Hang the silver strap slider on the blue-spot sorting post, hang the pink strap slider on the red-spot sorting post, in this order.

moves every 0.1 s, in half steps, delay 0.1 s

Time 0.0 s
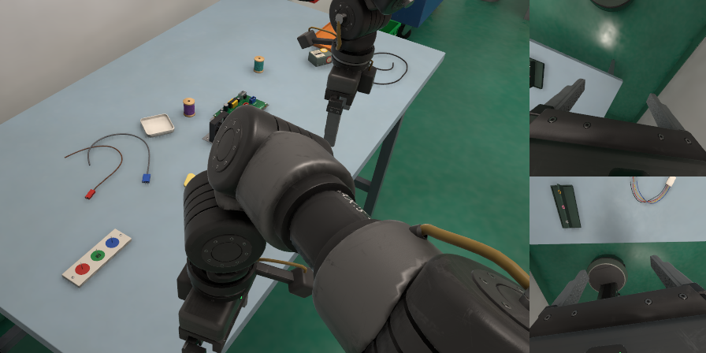C543 R542641439500600500533500595110e599557456 L497643329500600500467500406110e530559278

hold
B503500496
B511500484
B523499467
R496504507 L496502507 B534499451
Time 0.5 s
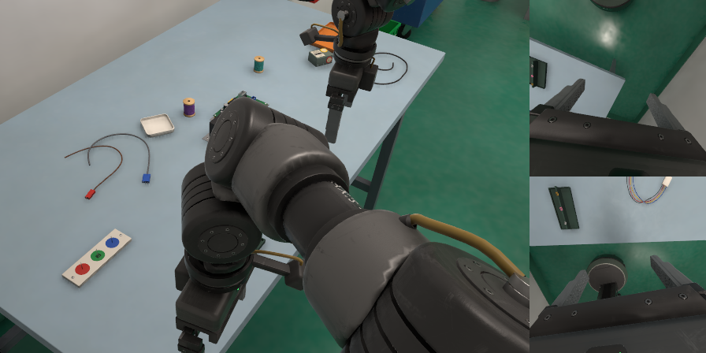C543 R543641442500600500535500594110e600557457 L495643334500600500465500406110e527559281

B542498440
R498506508 L495504509 B548497432
R504500502 B552496425
L504498502 B552496426
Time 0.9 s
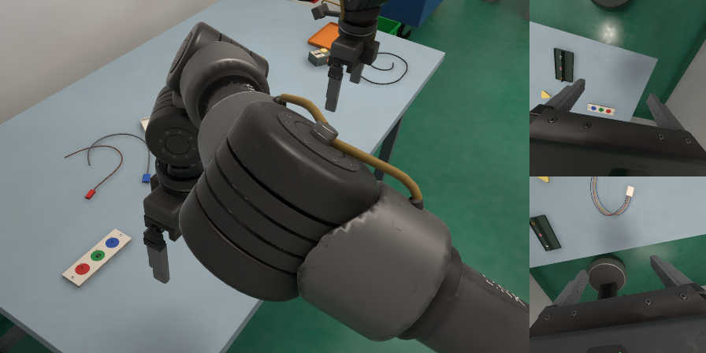C543 R548641468500600500551500586110e607557470 L481643370500600500449500414110e507559308

B550497430
B544497439
B537498447
B526499462
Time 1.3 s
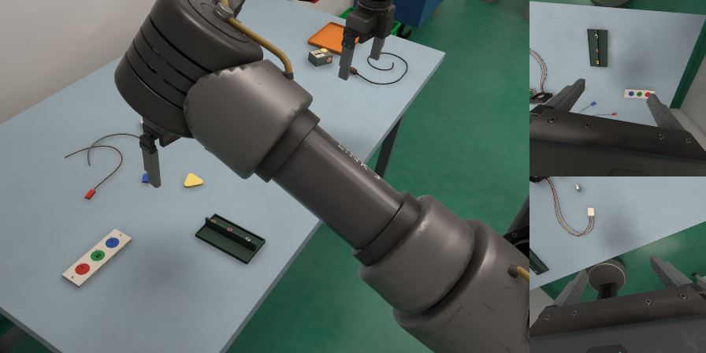C543 R560642494500600500567500574110e619557486 L475644412500600500433500426110e488559347

R503496495 L504496493 B514499481
R500494491 L501496489
R497494492 L499496488
hold
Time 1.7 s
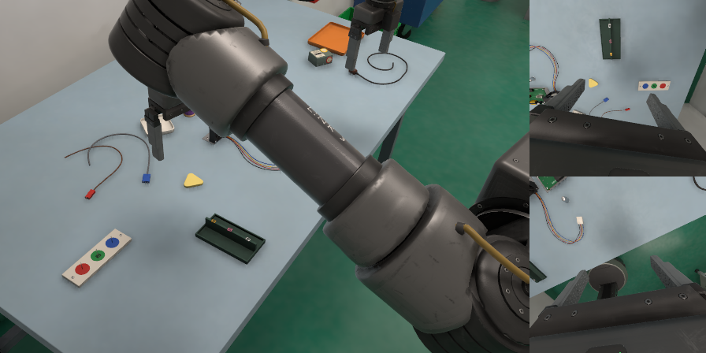C543 R564642501500600500571500571110e623557490 L475643422500600500429500429110e483559362

hold
hold
hold
hold
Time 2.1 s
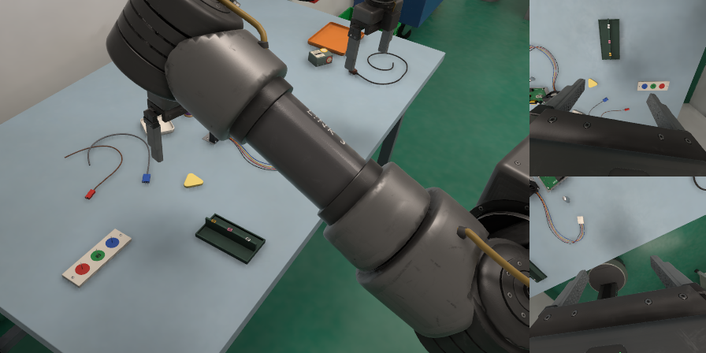C543 R564642501500600500571500571110e623557490 L475643422500600500429500429110e483559361

R500498496
hold
hold
L504502500500516500460 B500500500
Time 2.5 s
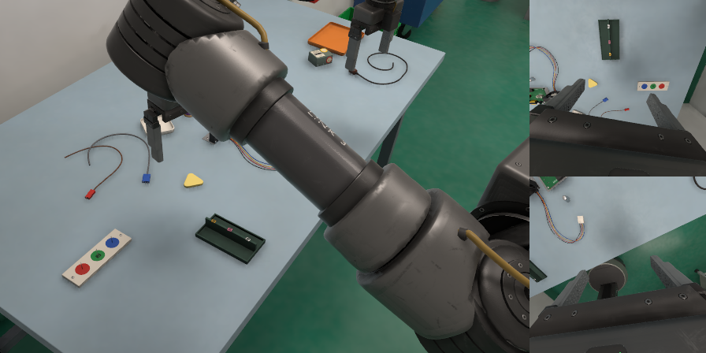C543 R564641500500600500571500571110e623557490 L475643421500600500429500429110e483559361

L508504497500532500460
L513508493500540500460
L517510493500542500460
L522512491500542500460
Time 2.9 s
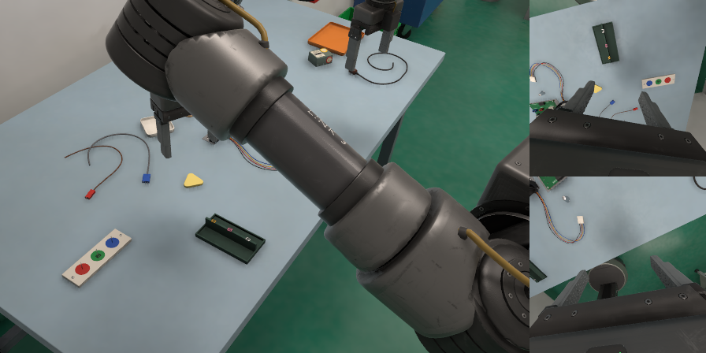C543 R564641500500600500571500571110e623557490 L477645420500600500416500446072e483559361

L524514492500540500460
L525516490500540500468
L525516490500540500500e502494496
L528516490500542500500
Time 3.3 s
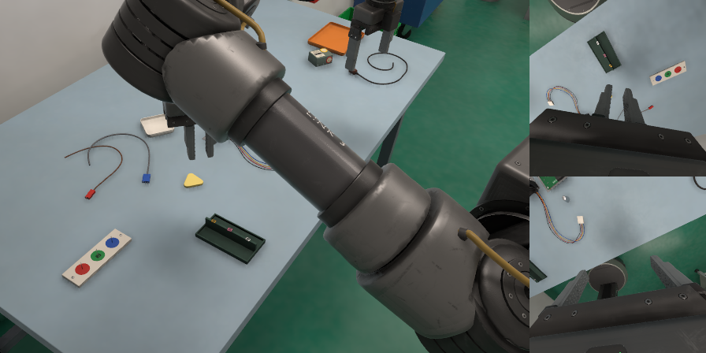C543 R564641500500600500571500571110e623557490 L482648419500600500404500472018e482559359

L528516490500542500500
L525516490500540500500
L525518490500540500500
L522518491500540500500
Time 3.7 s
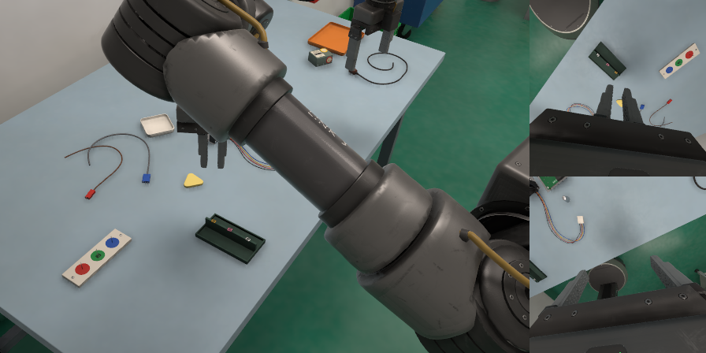C543 R564641500500600500571500571110e623557490 L487651417500600500400500501018e482558359

L523520489500540500500
L525520490499542497500e503498504
L524520492500542500500
L522518493500540500500
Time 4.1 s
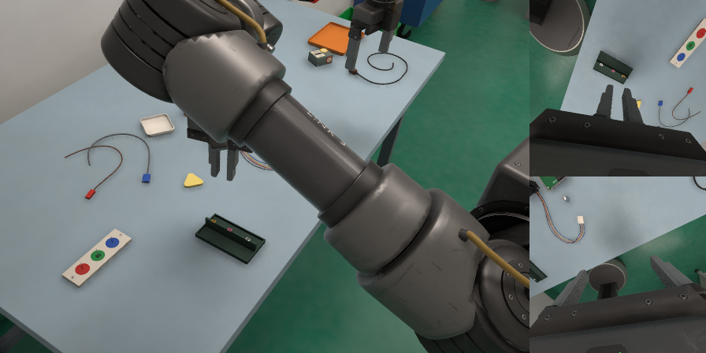C543 R564641500500600500571500571110e623557490 L492655415500600500405500530018e482559359

L521522490500540500500
L521522490500540500500
L520524492500540500500
L520524492500540500500
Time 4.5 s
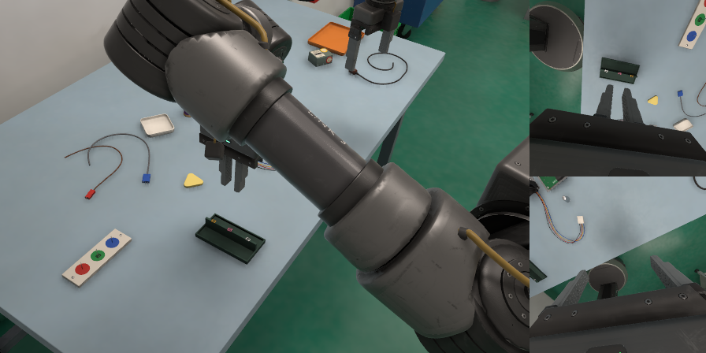C543 R564641500500600500571500571110e623557490 L496659413500600500417500556018e482559360

L519524494500540500500
L519524494500542500500e503504511
L516526495500540500500e504508513
L515528492500542500500e501514512
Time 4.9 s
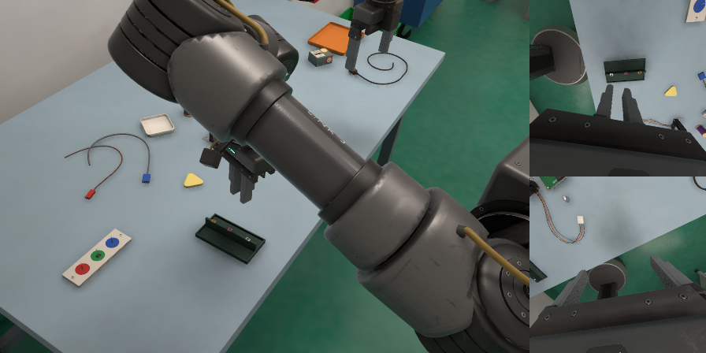C543 R564641500500600500571500571110e623557490 L500664412500600500437500577018e483561362

L514528494500542500500e490530506
L512528495500540500500e488530505
L512530495501540498500
L511530497500540500500
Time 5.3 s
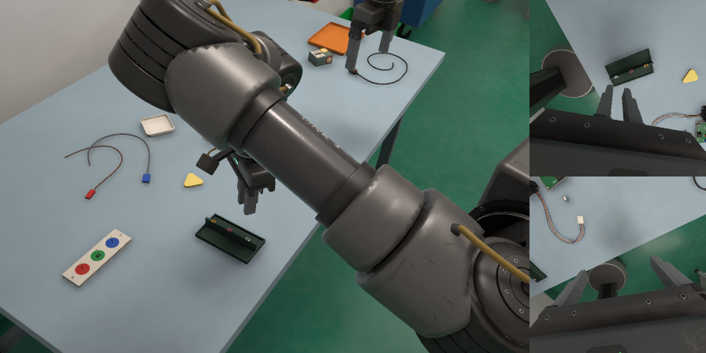C543 R564641500500600500571500571110e623557490 L503670411500600500462500592018e481566364

L511528497500540500500
L509530496500540500500
L506530496500540500500
L505530498500540500500e493530505
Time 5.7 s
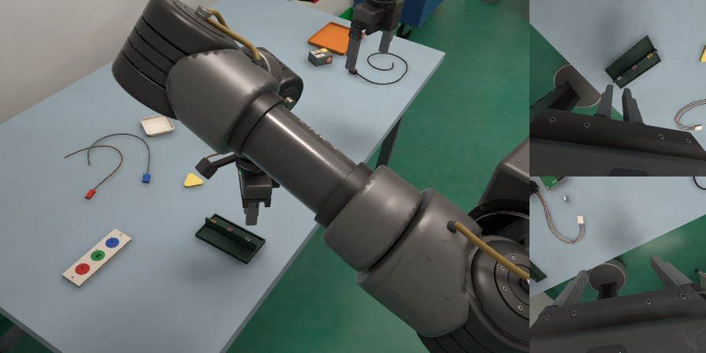C543 R564641500500600500571500571110e623557490 L505677410500600500493500600018e481570367

L504530500500542500500e493534505
L504530497500540500500
L503526499500540500500
L503522499500540500500
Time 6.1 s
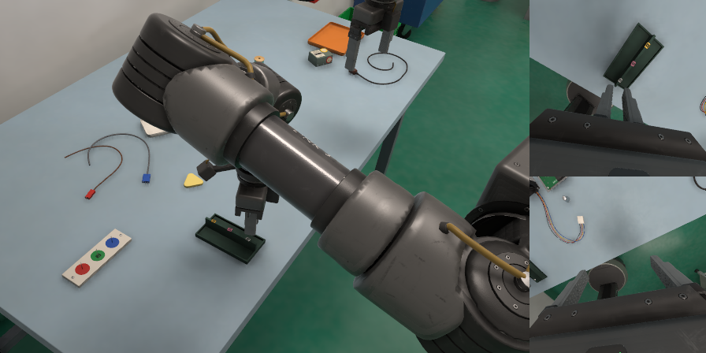C543 R564641500500600500571500571110e623557490 L506683410500600500518500598018e480575368

L502518501500540500500e496516503
L500512500500536500500e492522498
L498510499500530500500e491518495
L498506499502520501500
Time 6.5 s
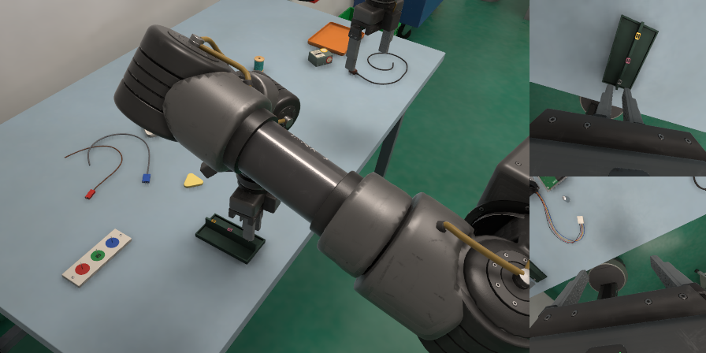C543 R564641500500600500571500571110e623557490 L506686410500600500544500590018e480579369

L501504498500512500500
L503500499500506500500
hold
L500500500
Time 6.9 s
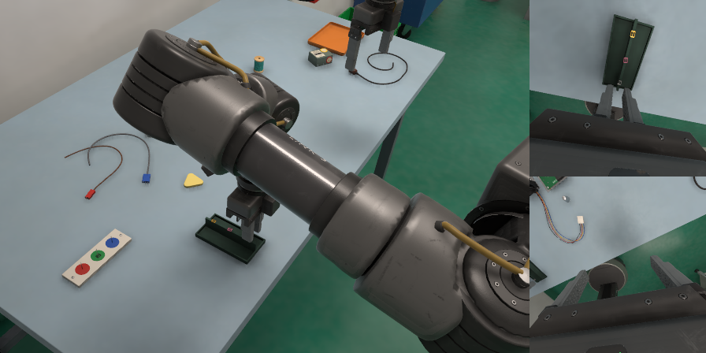C543 R564641500500600500571500571110e623557490 L506687410500600500551500586018e480580369

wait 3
L499510502
L498520504
L499526502
L499524502
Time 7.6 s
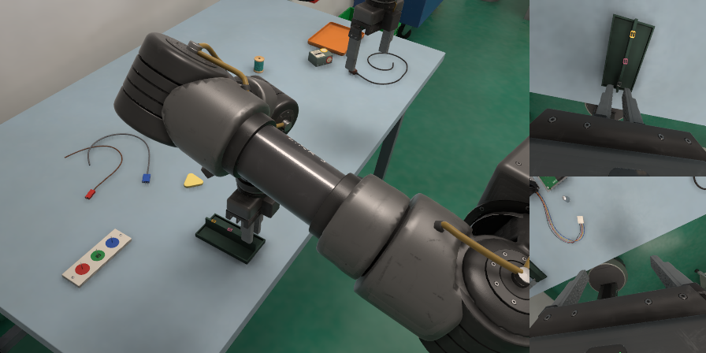C543 R564641500500600500571500571110e623557490 L506689410500600500551500586018e479582369

L500518500
L502510501
hold
hold
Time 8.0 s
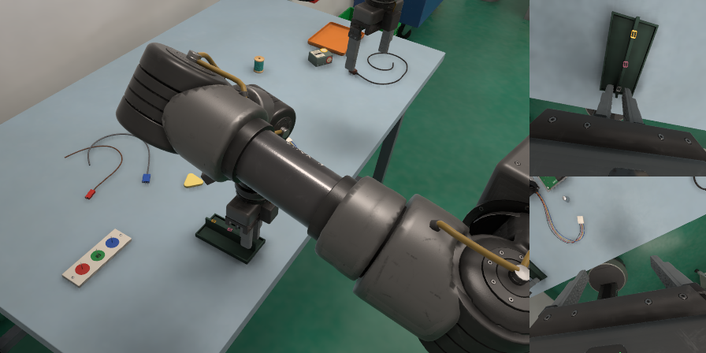C543 R564641500500600500571500571110e623557490 L505693410500600500551500586018e479585370

hold
L498500499500500500497
hold
L500500500
L502500501500500500497
hold
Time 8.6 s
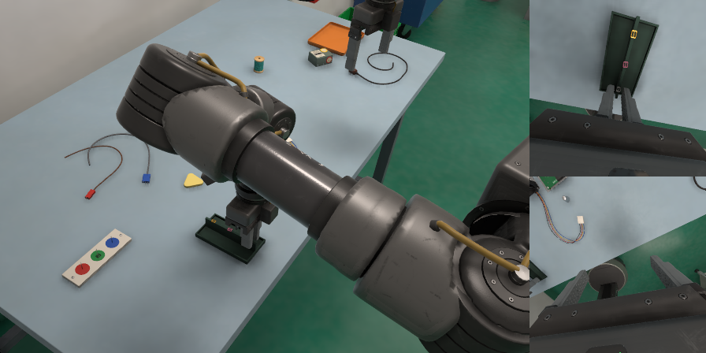C543 R564641500500600500571500571110e623557490 L505693410500600500551500586015e479585370

L500500500500500500497
hold
L498500499500500500497
hold
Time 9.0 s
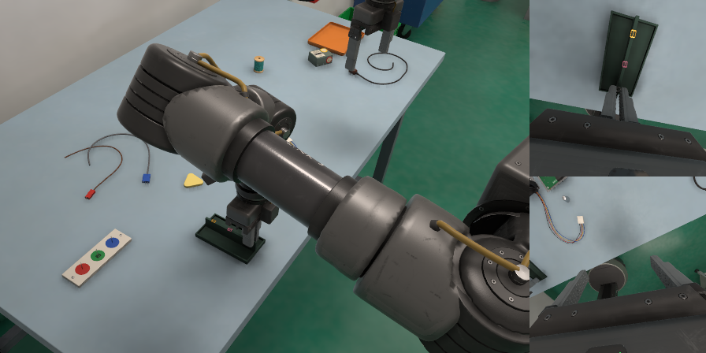C543 R564641500500600500571500571110e623557490 L506693411500600500551500586006e480585370

hold
hold
hold
L501492498500500500507
L498482499
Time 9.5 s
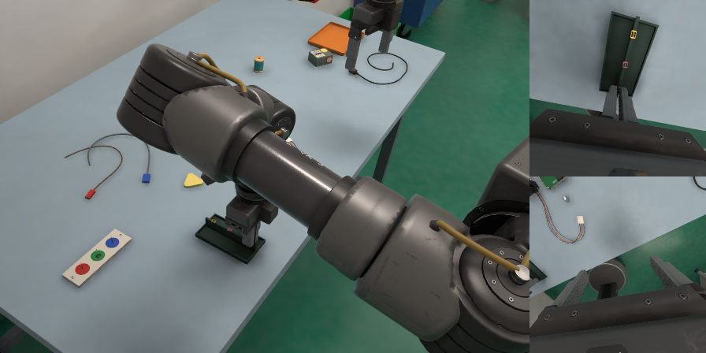C543 R564641500500600500571500571110e623557490 L505693411500600500551500586006e479585370

L487472500500496500500
L467466499500492500500
L440468499500490500500
L417472496500490500500
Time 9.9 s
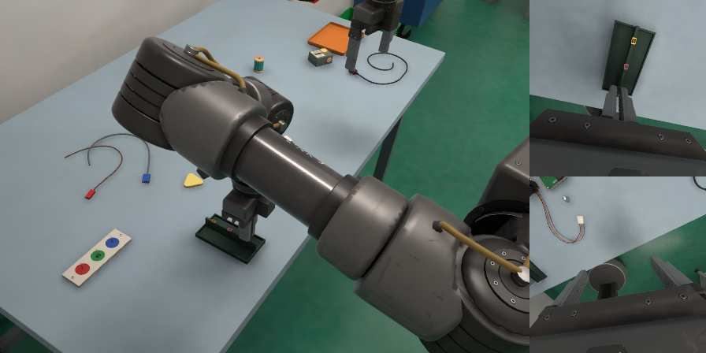C543 R564641500500600500571500571110e623557490 L501687410500600500548500588007e478580366

L399480495500490500500e473500452
L388486494500490500500e474510455
L386494495500490500500e478520464
L384496494500490500500e482524473
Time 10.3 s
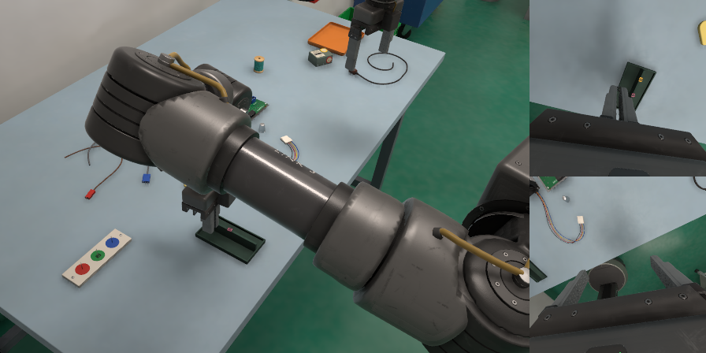C543 R564641500500600500571500571110e623557490 L480683409500600500542500591007e473582357

L386502495499490502500
L385504497501492503500e492530494
L394510497501492503500e496534503
L405514496502490501500
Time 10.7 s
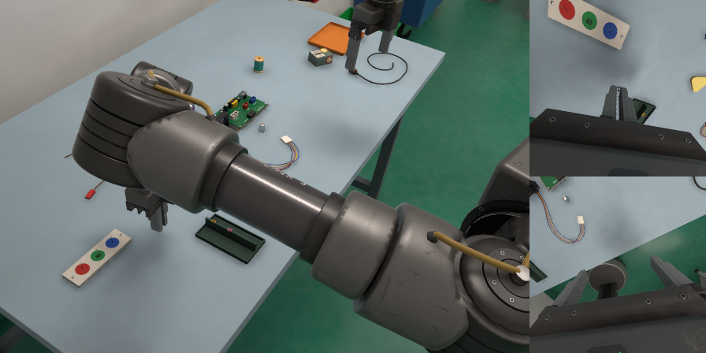C543 R564641500500600500571500571110e623557490 L460683409500600500536500593007e471586355

L423520497499490502500
L443520498499490502500
L464520500499492502500e503534517
L479520501502494501500
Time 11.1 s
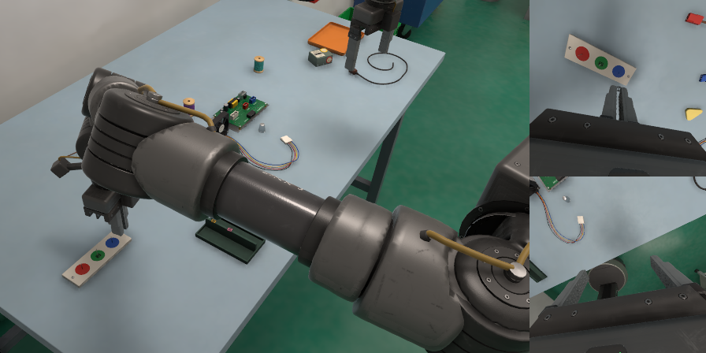C543 R564641500500600500571500571110e623557490 L442687408500600500529500596007e472594359

L491518500502496501500
L496510500500496500500
L500504500
hold
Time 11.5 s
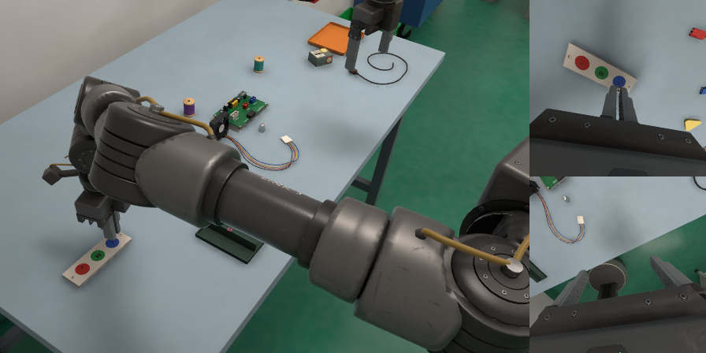C543 R564641500500600500571500571110e623557490 L440690408500600500526500596007e472597360

hold
hold
hold
hold
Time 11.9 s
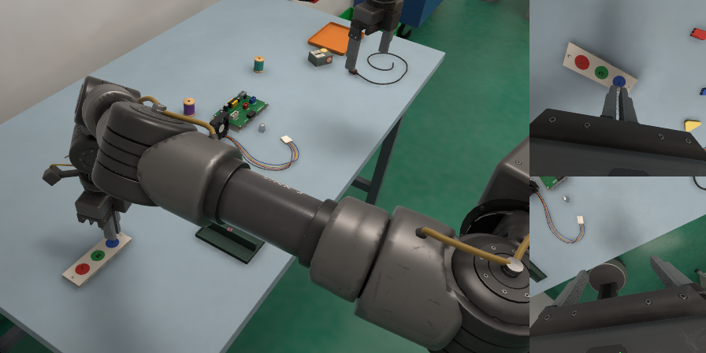C543 R564641500500600500571500571110e623557490 L441690408500600500526500597007e472597360

hold
L500504500
L500510500
L500512500
L500508500
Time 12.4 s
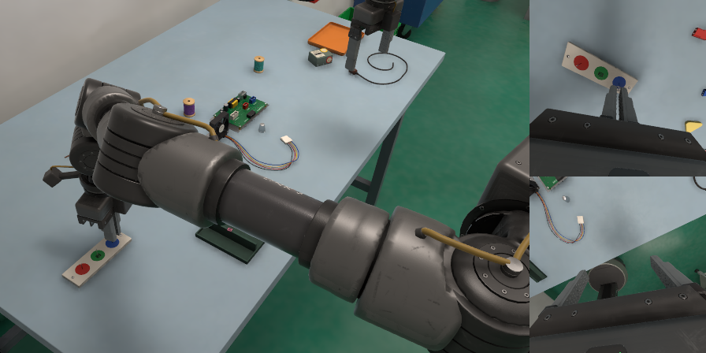C543 R564641500500600500571500571110e623557490 L441692408500600500526500597007e473598361

L500504500
L501504498
L501506498
L500508500
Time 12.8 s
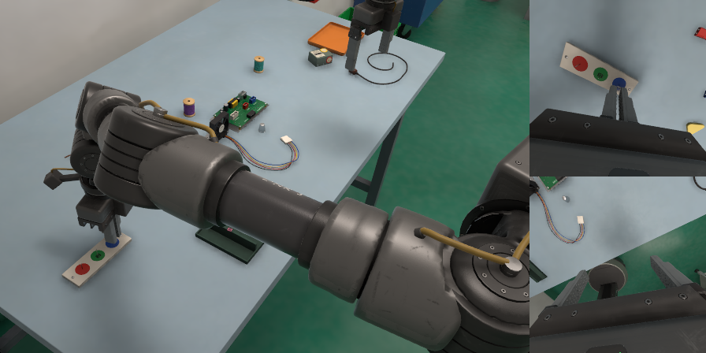C543 R564641500500600500571500571110e623557490 L441693408500600500526500597007e473599361

L500510500
L500514500
L500514500
L500514500
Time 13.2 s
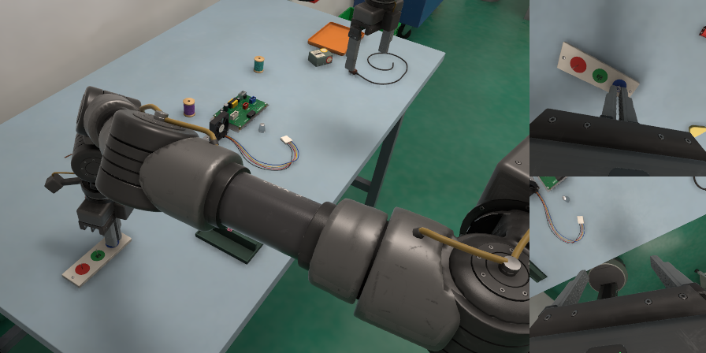C543 R564641500500600500571500571110e623557490 L441696408501600500526500597007e473601361

L500510500
L500506500
L500502500
hold
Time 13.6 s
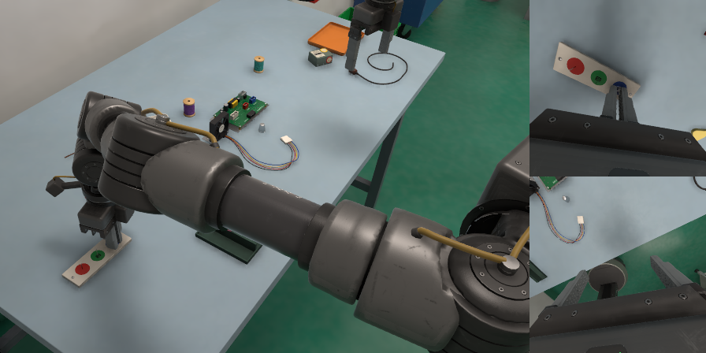C543 R564641500500600500571500571110e623557490 L441697408500600500526500597007e473602362

hold
L500500500500500500510
L500500500500500500507
hold
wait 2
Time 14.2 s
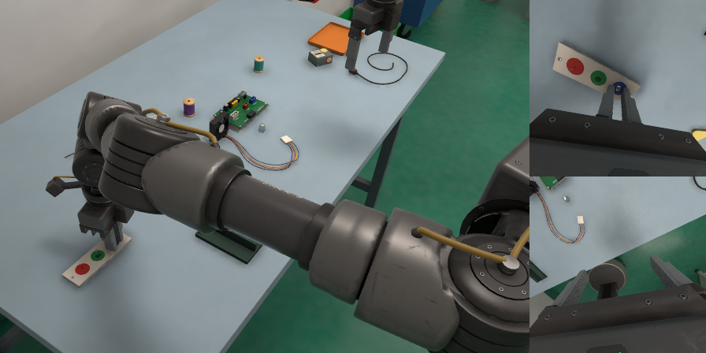C543 R564641500500600500571500571110e623557490 L441697408500600500526500597014e473602362

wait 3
L501486498500500500505
L503470499
L506452501
L517442502
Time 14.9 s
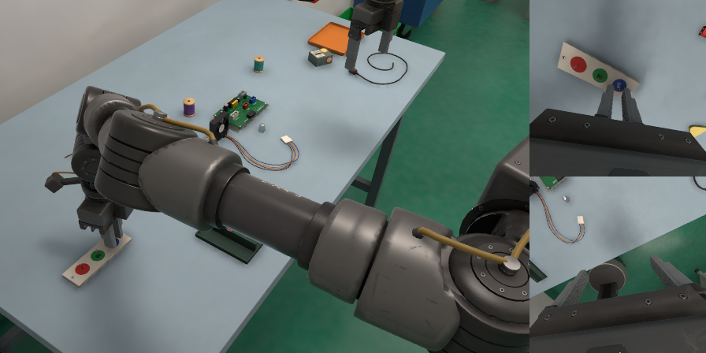C543 R564641500500600500571500571110e623557490 L441692408500600500526500597019e472598360

L544442507500504500500
L571450510500510500500
L590462512500512500500
L599472513500512500500
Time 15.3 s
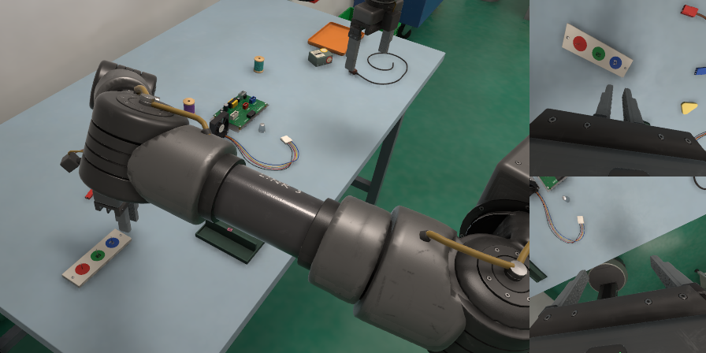C543 R564641500500600500571500571110e623557490 L451683409500600500530500595019e471591356

L603484514500510500500
L603492514498512499500
L603498514499512497500
L600504515499512497500e512496524
